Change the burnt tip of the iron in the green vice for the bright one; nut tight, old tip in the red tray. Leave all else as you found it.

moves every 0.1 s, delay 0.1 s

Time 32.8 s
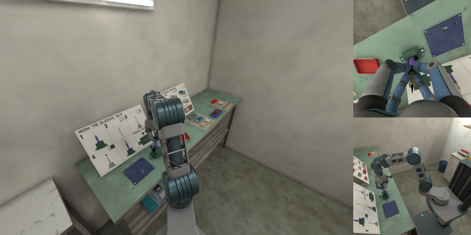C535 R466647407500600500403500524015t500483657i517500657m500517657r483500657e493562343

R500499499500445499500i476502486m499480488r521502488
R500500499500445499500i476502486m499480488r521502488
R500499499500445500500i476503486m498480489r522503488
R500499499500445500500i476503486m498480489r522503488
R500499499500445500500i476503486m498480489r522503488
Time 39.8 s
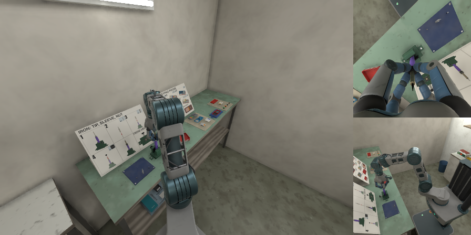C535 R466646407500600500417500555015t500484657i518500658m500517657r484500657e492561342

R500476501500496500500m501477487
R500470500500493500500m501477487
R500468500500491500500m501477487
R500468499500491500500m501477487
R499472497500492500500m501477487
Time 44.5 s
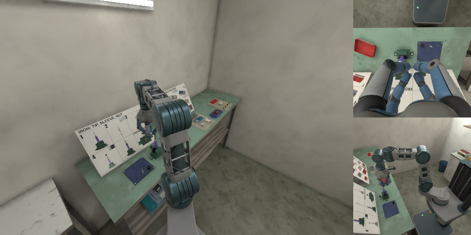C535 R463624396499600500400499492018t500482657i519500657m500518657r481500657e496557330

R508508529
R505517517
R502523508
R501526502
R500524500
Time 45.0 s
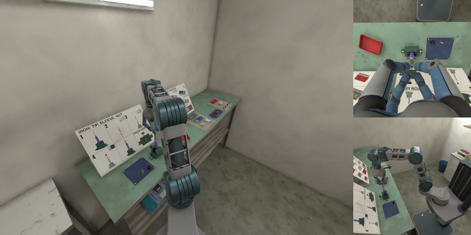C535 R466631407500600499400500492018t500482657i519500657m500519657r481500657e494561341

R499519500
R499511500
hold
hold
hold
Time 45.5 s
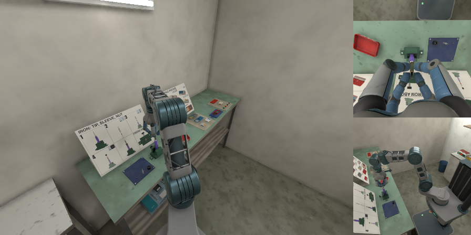C535 R466638407500600500400500492018t500482657i519500657m500519657r481500657e494561342

Rt500505500i495500500m500495500r504500500
hold
Rt500505500i495500500m500495500r505500500
Rt500505500i495500500m500495500r505500500
Rt500505500i495500500m500495500r505500500
Rt500500499i497500500m500500499r502500500
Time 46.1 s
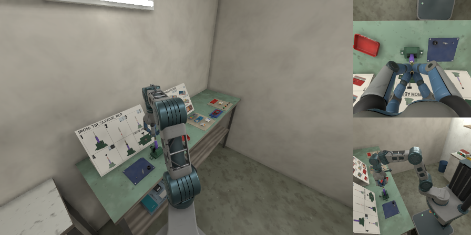C535 R466638407500600500400500492008t500487658i513500658m500513658r486500657e494561342

Rt500501499i498500499m500498499r501500499
R500500500
R500498500t500502499i499500498m500498499
R500493500
R500488500
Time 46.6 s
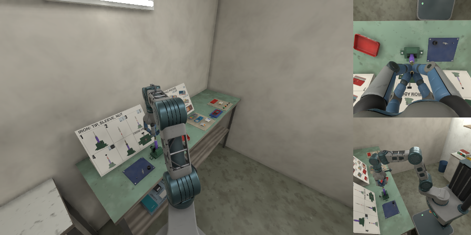C535 R466637407500600500400500492007t500487658i513500658m500513658r486500658e494561341

R500482500
R500478500
R500474500
R500471500
R500470500
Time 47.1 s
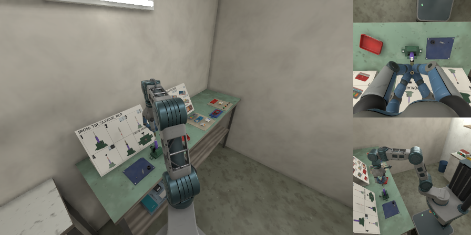C535 R466627407500600500400500492007t500487658i513500657m500513658r486500657e494561340

R500471500
R500477500
R500485500e501502503
R500492500
hold
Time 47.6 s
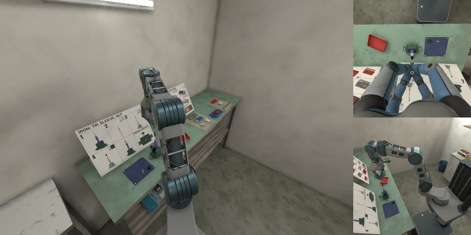C535 R466614407500600500400500492007t500487658i513500657m500513658r486500657e493561341

R500500500
hold
hold
R497500494
R492500485
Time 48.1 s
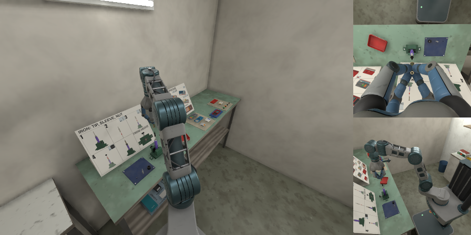C535 R466613407500600500400500492007t500487658i513500657m500513658r486500657e493561342

R486500472
R481501463
R478501456
R476501453
R476505452
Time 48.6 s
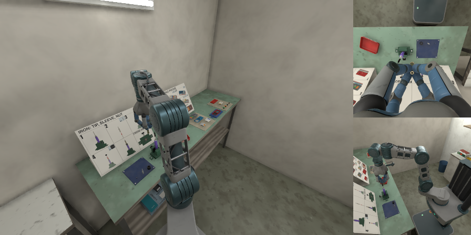C535 R458614392500600501400500492007t500487658i513500657m500513658r486500657e494557330

R477510453
R479520457
R481530462
R485541471
R490547479
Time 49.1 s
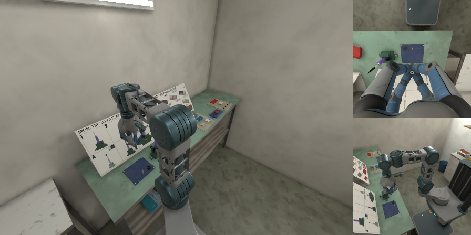C535 R446625367500600501400500492007t500487658i513500657m500513658r486500657e497556316

R493551486
R495552491
R497550494
R498547495
R499544497
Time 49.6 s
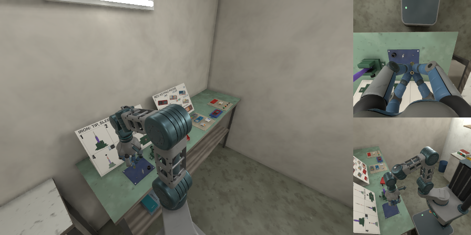C535 R443649361500600500400500492007t500487658i513500657m500513658r486500657e494556318

R500540499
R500531501
R500521501
R500515501
R500511500t500501500i499500500
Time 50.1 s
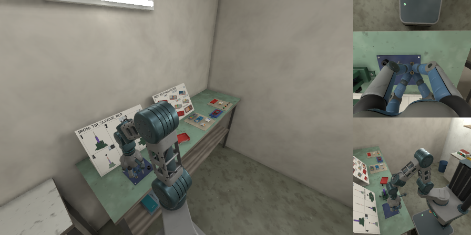C535 R442669360500600500400500492007t500487658i513500657m500513658r486500657e485557325

R501507500m500499500r501500500
Rt500499500i501500500m500501500r499500500
Rt500497500i503500500m500504500r496500500
Rt500494500i506500500m500506500r494500500
Ri505500500r496500500
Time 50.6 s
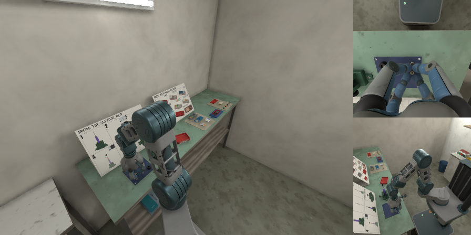C535 R443671360500600500400500492011t500485658i515500657m500515658r484500657e484558326

Rm500503500
Rr499500500
hold
hold
R500492500
R500483500
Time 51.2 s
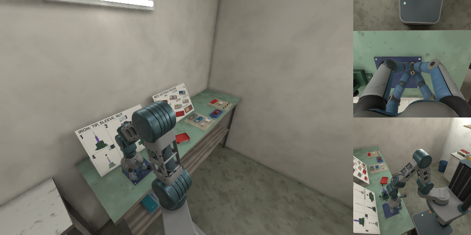C535 R443671360500600500400500492019t500481658i519500657m500519658r481500658e484558326

R500471500
R500461501t500501500i499500500m500499500r501500500
R501452503
R503449505
R505448509
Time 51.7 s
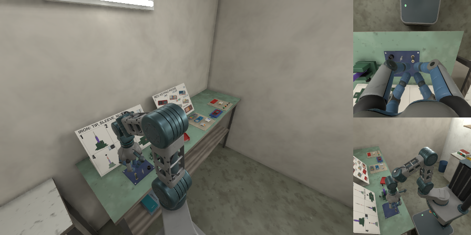C535 R443649361499600500400499492018t500482658i518500657m500519658r482500658e494556318

R506450514
R510454522
R514459529
R519469537
R521479543
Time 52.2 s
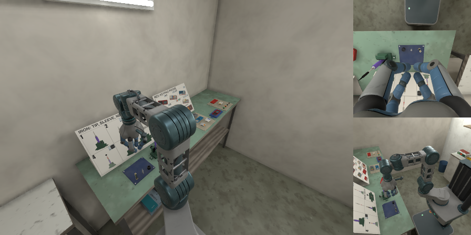C535 R449626374499600500400499492017t500482658i518500657m500518658r482500658e496556319

R523489547
R524496549
R523499548
R522500546
R519503539
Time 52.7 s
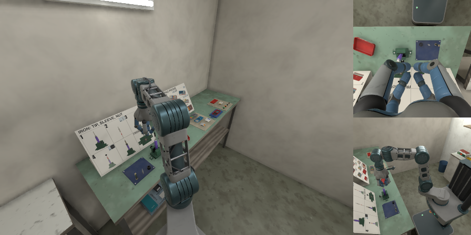C535 R460623396500600499400500492017t500482658i518500657m500518658r482500658e494558331

R515506529
R509513518
R504520509
R501524503
R500525500
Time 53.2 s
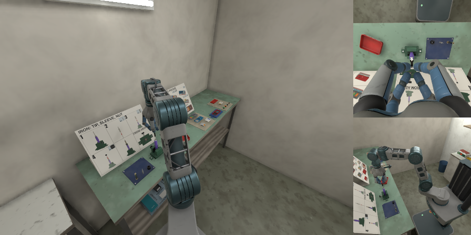C535 R466631407500600499400500492017t500482658i518500657m500518658r482500658e494561341

R500522500
R500517500
R500510500
hold
hold
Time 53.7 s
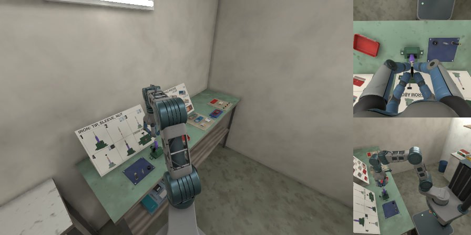C535 R466638407500600500400500492017t500482658i518500657m500518658r482500658e494561342

hold
Rt500506500i495500500m500494500r505500500
hold
Rt500506500i495500500m500494500r505500500
Rt500506500i495500500m500494500r505500500
Rt500506500i495500500m500494500r505500500
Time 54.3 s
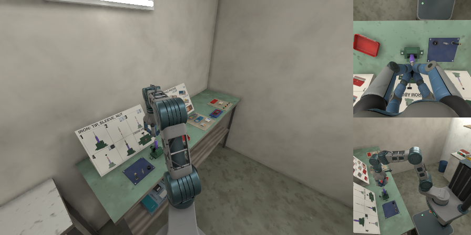C535 R466638407500600500400500492006t500488658i513500658m500513658r487500658e494561342

Rt500501499i494500500m500499499r506500500
Rt500504498i498500499m500496498r503500499
Rt500507496i495500496m500492495r506500496
R499500500t500507497i495500496m500492496
R499499500m500493497
